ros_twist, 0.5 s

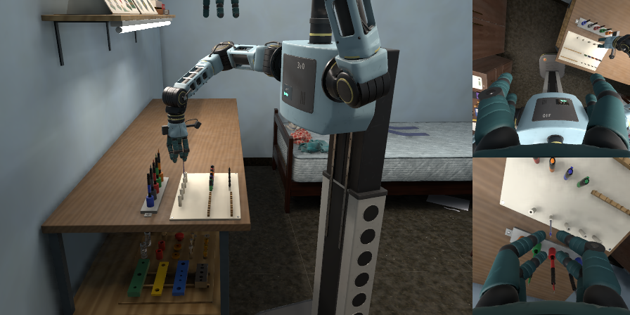R 411 -333 127, 0 0 -100, -13 99 0, 14, tips 19 -15 131, 19 15 131, -19 15 131, -19 -15 131. L 349 17 620, 0 0 -100, 0 -100 0, 112, tips 19 66 131, 19 -66 131, -19 -66 131, -19 66 131. Base. Camera 635 983 614, -30 -89 -35, -95 32 0

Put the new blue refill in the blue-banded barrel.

right_twist: {linear: {x: -0.001, y: 0.000, z: -0.004}, angular: {x: 0.00, y: 0.00, z: 0.00}}
right_gripper: {position: 0.014}
right_thumb: {thumb_x: 0.000, thumb_y: 0.000, thumb_z: 0.000}
right_index: {index_x: 0.000, index_y: 0.000, index_z: 0.000}
right_middle: {middle_x: 0.000, middle_y: 0.000, middle_z: 0.000}
right_ring: {ring_x: 0.000, ring_y: 0.000, ring_z: 0.000}
left_twist: {linear: {x: -0.001, y: 0.000, z: 0.000}, angular: {x: 0.00, y: 0.00, z: 0.00}}
left_gripper: {position: 0.112}
left_thumb: {thumb_x: 0.000, thumb_y: 0.000, thumb_z: 0.000}
left_index: {index_x: 0.000, index_y: 0.000, index_z: 0.000}
left_middle: {middle_x: 0.000, middle_y: 0.000, middle_z: 0.000}
left_ring: {ring_x: 0.000, ring_y: 0.000, ring_z: 0.000}
cmd_vel: {linear: {x: 0.000, y: 0.000}, angular: {z: 0.000}}
